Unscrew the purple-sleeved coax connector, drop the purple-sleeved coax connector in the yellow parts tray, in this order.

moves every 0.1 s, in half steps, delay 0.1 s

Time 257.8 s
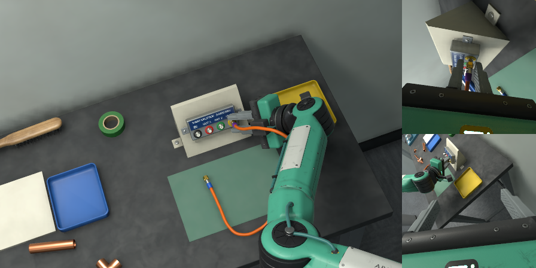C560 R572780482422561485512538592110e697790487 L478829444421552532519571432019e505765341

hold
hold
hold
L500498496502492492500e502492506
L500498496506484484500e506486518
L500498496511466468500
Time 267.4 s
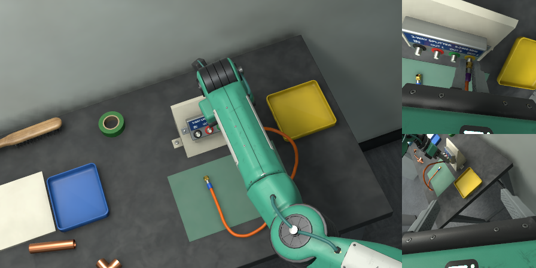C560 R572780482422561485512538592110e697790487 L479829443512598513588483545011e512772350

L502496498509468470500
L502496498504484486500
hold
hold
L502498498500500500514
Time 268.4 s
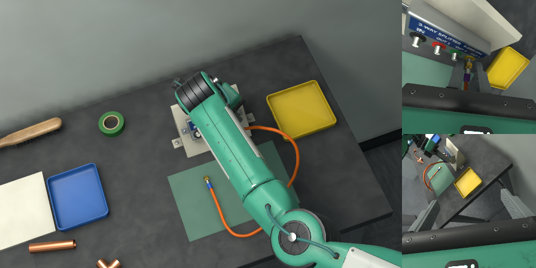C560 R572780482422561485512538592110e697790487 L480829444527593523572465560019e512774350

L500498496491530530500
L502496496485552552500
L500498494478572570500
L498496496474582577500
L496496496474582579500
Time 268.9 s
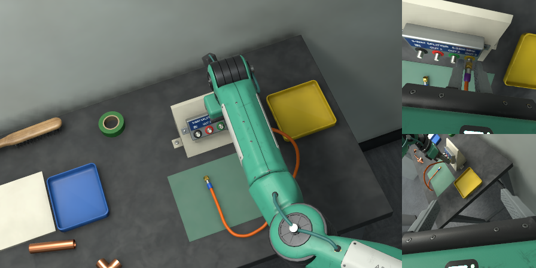C560 R572780482422561485512538592110e697790487 L479829443491599506597507523019e511771350

L496498496474584579500
L498498496474584579500e484482484
L498496498474582579500
L500496500476578575500
L500496500481562560500
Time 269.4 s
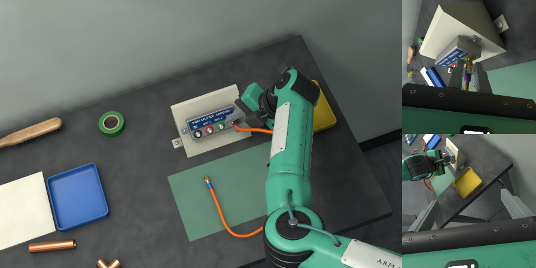C560 R572780482422561485512538592110e697791487 L478829443431570516556566449019e507764345

L500498498487542540500
L500496498494522520500
L502498498498508508481
hold
hold
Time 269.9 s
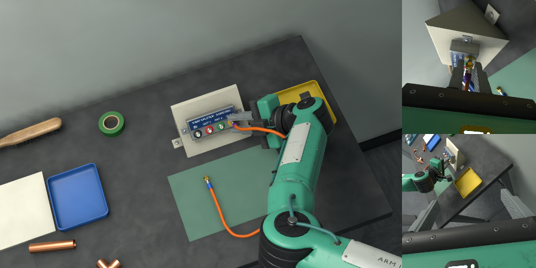C560 R572780482422561485512538592110e697790487 L478829443421553531521571433012e505761343

hold
L502498498502498498500
L500498498504490490500
L500498496507478478500
L500498496513458460500
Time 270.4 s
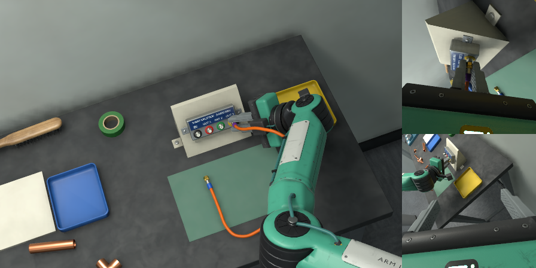C560 R572780482422561485512538592110e697790487 L478829443422556528528571435011e505761343

L500498496519442446500
L502498496523432437500
L502498496524428433500
L502498496524428433500
L502498498524428433500
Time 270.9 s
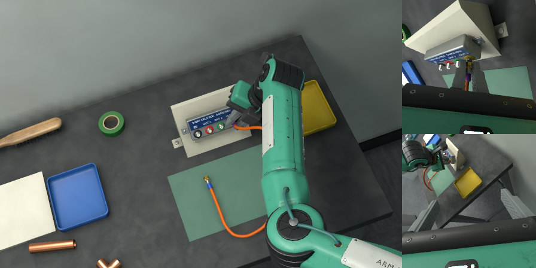C560 R572780482422561485512538592110e697790487 L479829443455589504587545480011e508766347

L504498498524426433500
L504498498522426434500
L504496498522430434500
L504496498519436440500
L502496498515450454500
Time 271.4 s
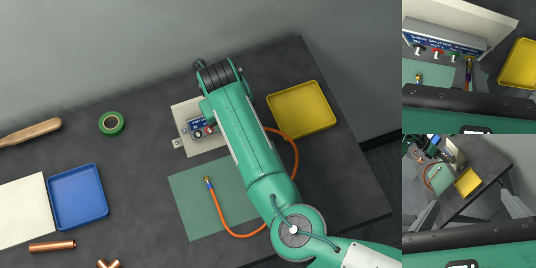C560 R572780482422561485512538592110e697791487 L479829443517597516584478549011e512773350

L502496498509468472500
L502496498504484486500
hold
hold
L502496498500500502514
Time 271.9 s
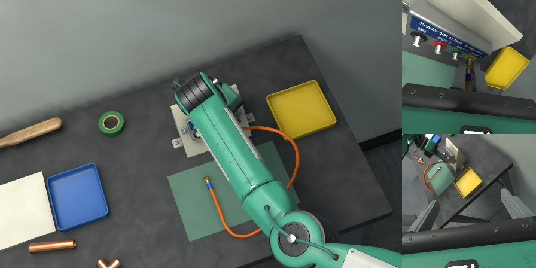C560 R572780482422561485512538592110e697791487 L480829443527593523572464560011e512774349

L502496498500500502508
hold
hold
L500498496500502502500
L500498496496514512500
L500498496491528528500
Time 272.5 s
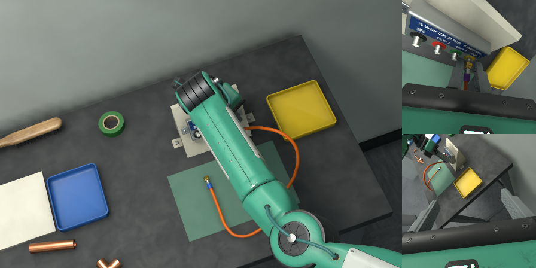C560 R572780482422561485512538592110e697791487 L480829444527594523572465560019e512774349

L502498496485550550500
L500498494478570568500
L498496494474582577500
L496498496474584579500
L496498496474584579500e488484486
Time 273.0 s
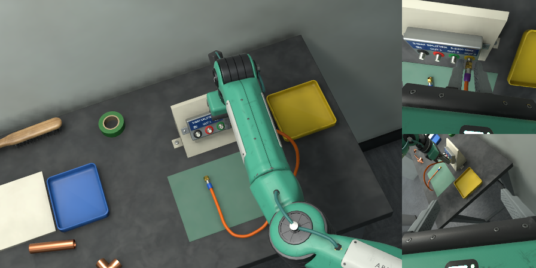C560 R572780482422561485512538592110e697791487 L479829443485599504598514517019e510769350

L498496498474584579500
L498494498474584579500
L498496500476580577500
L500498500481564562500
L502498498487544544500
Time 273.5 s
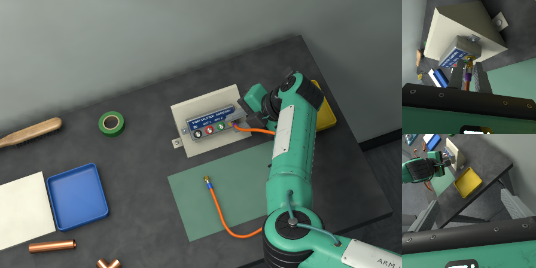C560 R572780482422561485512538592110e697790487 L478829443428567519548568445019e506763344

L502496498493524522500
L502498498498510508481
hold
hold
L500498498500498498500
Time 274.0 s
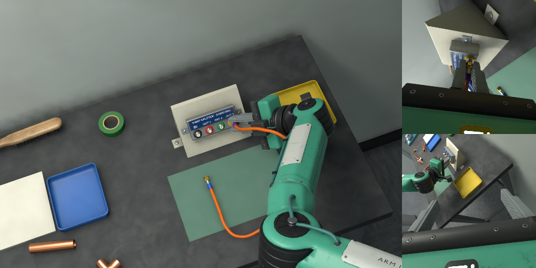C560 R572780482422561485512538592110e697790487 L478829443421552532520571433011e505761343

hold
L500498498502490492500
L500498496506480480500
L500498496513460462500
L500498496519442446500
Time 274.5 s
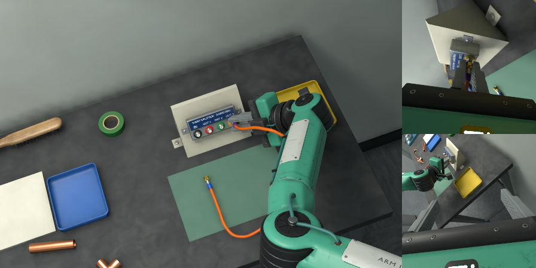C560 R572780482422561485512538592110e697790487 L478829443423558527530571436011e505761343

L500498496521432436500
L502498496524428435500
L502498496524426433500
L502498496524426433500
L502498496524426433500
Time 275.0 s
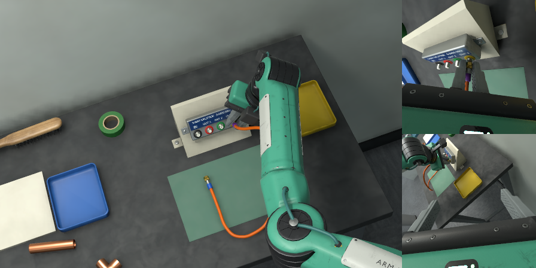C560 R572780482422561485512538592110e697790487 L479829443459591504590541485011e509767348

L504498498522428432500
L504498498522428434500
L504498498519432438500
L504496498515448452500
L502496498511466470500
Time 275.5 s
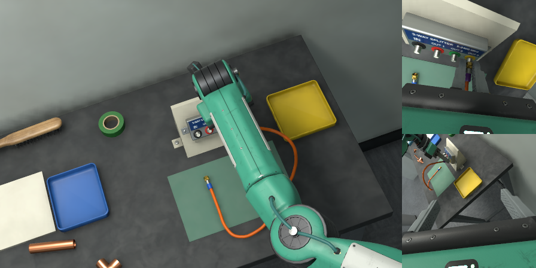C560 R572780482422561485512538592110e697790487 L479829443520596518581474552011e512773350

L502496498504482486500
hold
hold
L502498498500500500514
L502498498500500500508
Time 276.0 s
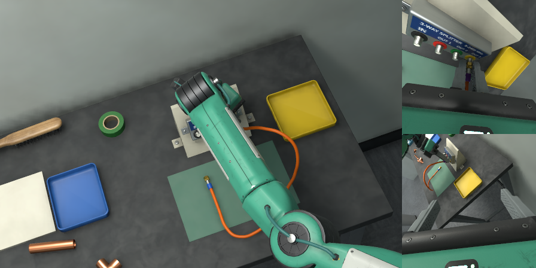C560 R572780482422561485512538592110e697791487 L480829443527594523572465560011e512774349

hold
hold
L500498494500502502500
L500498494498514512500
L500498496491528528500
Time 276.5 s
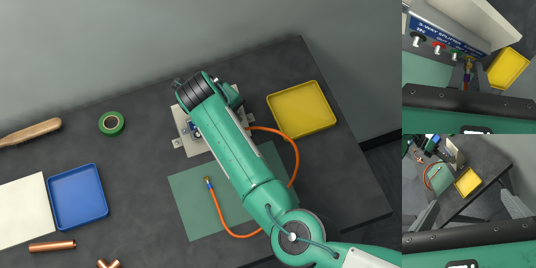C560 R572780482422561485512538592110e697790487 L480829443527594523572465560019e512774350

L502498496485550550500
L500498496478570568500
L498498496474582577500
L496496496474584579500
L496498496474584579500e486484484
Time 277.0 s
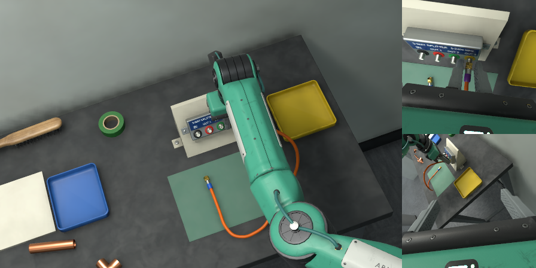C560 R572780482422561485512538592110e697790487 L479829443486599504598513518019e511769350

L496496496474584579500
L498496498474582579500
L498494500476580577500
L502496500481564562500
L500498498487544542500
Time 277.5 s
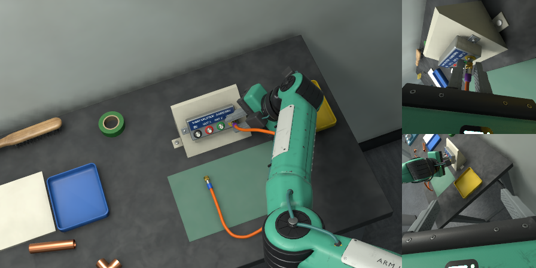C560 R572780482422561485512538592110e697790487 L478829443428567519549568445019e506763344

L500498498493524522500
L500498498498510508481
hold
hold
hold
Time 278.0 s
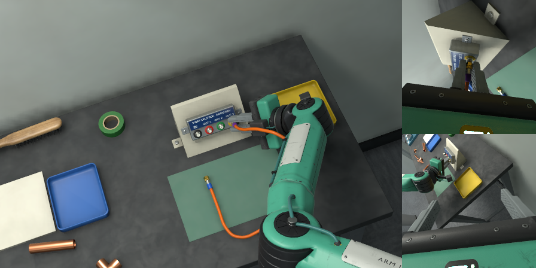C560 R572780482422561485512538592110e697791487 L478829443421553531521571433011e505761343

L502498498500498498500
L502498498502490490500
L502498496506480480500
L500498496513460462500
L502498496519442446500
L502498494521432436500
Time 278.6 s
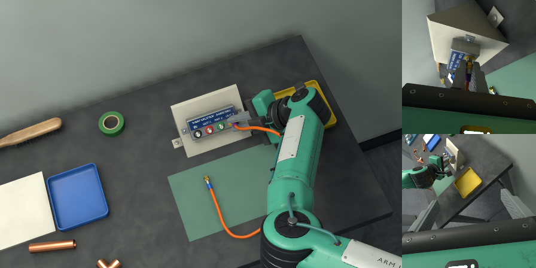C560 R572780482422561485512538592110e697791487 L478829443426564522542569441011e506762344

L504496494524430435500
L504496494524430435500
L504494494521432438500
L504494494515448452500
L504494494511466468500
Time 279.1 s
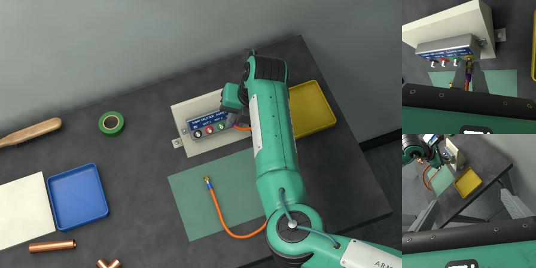C560 R572780482422561485512538592110e697791487 L479829443474596503596526503011e510769349

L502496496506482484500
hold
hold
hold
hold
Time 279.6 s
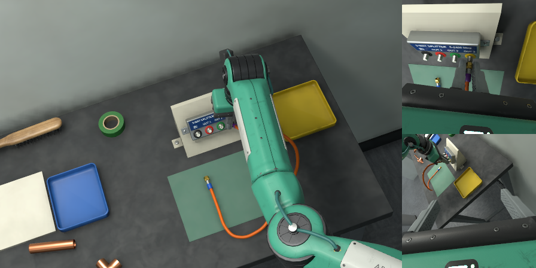C560 R572780482422561485512538592110e697791487 L479829442483599504598516515011e510769349

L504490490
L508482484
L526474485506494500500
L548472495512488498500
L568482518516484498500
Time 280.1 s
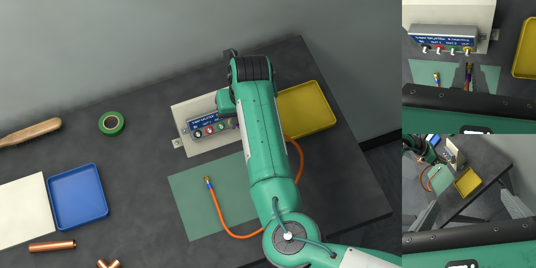C560 R572780482422561485512538592110e697791487 L483825441483598506597516518013e508769345

L577496538518480498500
L583504552520478496500
L581506554522478497500
L579510552522480499500
L577514550520480498500e529532529
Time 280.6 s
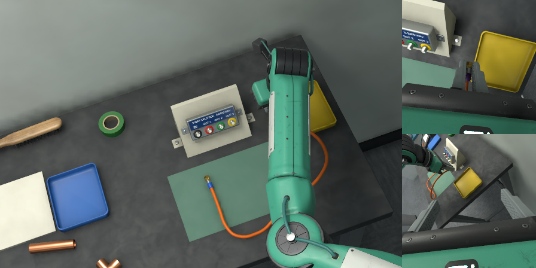C560 R572780482422561485512538592110e697791487 L503825452483596520592509538011e509773346

L563530541520480496500e529542523
L545546531520480498500
L524548515514486498500
L510534504
L502516498502498500500
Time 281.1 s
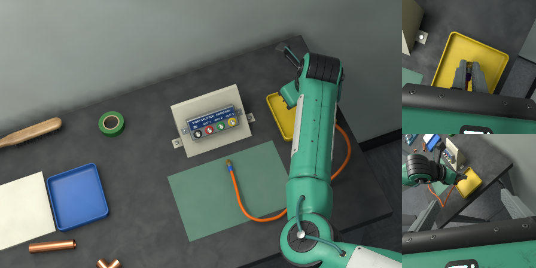C560 R572780482422561485512538592110e697790487 L515835461480593531585500552011e515783350

hold
hold
hold
L500504496
L500510496
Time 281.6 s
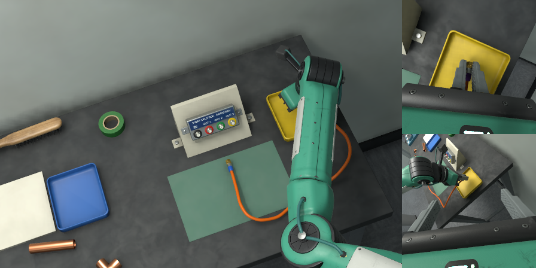C560 R572780482422561485512538592110e697790487 L515836461480593532585500552011e516784350

L500516498
L500518498502500500500
L500516498
L500512496
hold
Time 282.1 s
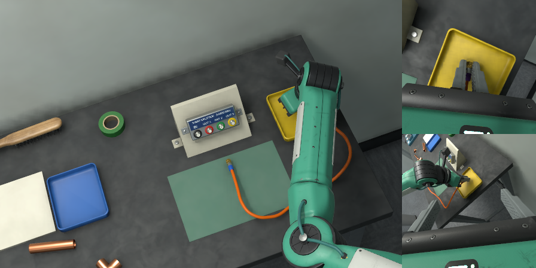C560 R572780482422561485512538592110e697790487 L515841461480593532585500552011e517786350

hold
hold
hold
L502498498500500500535
hold
hold
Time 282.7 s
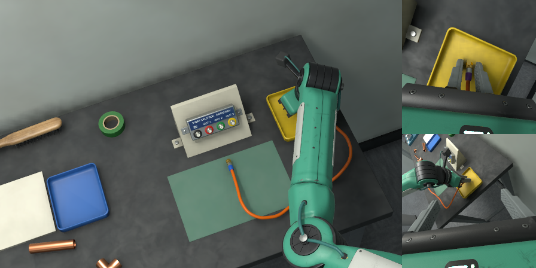C560 R572780482422561485512538592110e697790487 L515841461480593532585500552032e517787350

hold
L500496496
L502488496
L502476494500500500505
L506454490
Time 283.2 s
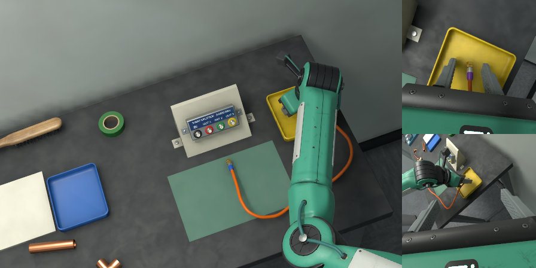C560 R572780482422561485512538592110e697790487 L515840461480593532585500552046e517786349

L506434486500500500508
L508418482
L509412476500500500504
L507412472
L507420472
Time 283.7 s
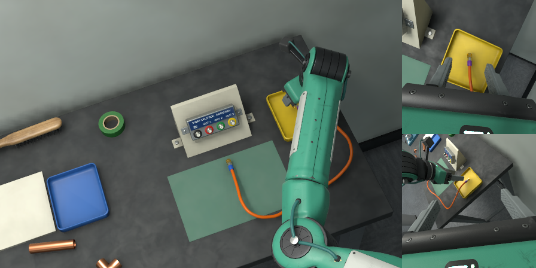C560 R572780482422561485512538592110e697790487 L517821456480592532585500552059e512779347

L505438476
L504460484
L502480490
hold
hold
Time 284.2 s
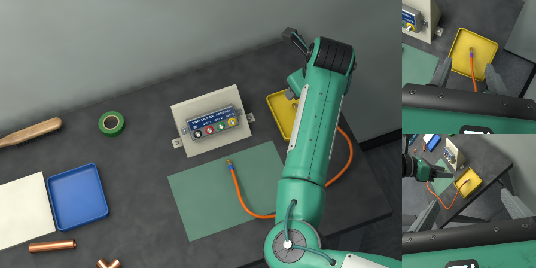C560 R572780482422561485512538592110e697790487 L518810452480593532585500552059e508773344

hold
hold
hold
hold
hold
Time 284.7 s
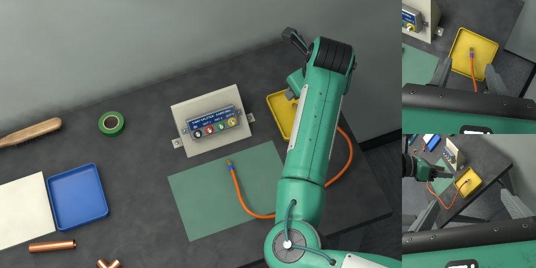C560 R572780482422561485512538592110e697790487 L518810452480593532585500552059e508773344

hold
hold
